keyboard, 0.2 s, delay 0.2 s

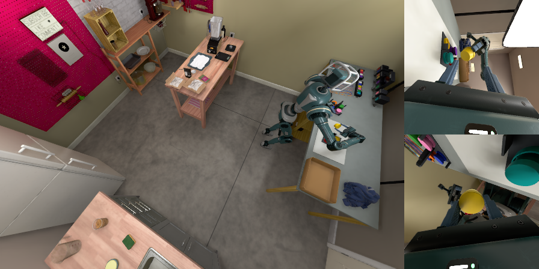R 1412 1339 676, -17 45 88, -54 71 -46, 54. L 1401 1331 835, 15 -2 -99, -28 -96 -3, 59. Base. Camera 1476, -4 91 42, 100 4 0

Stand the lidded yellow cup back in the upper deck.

R> d4 f4 s10 k7 q1 l2 x10 L> d6 f1 w16 k2 j8
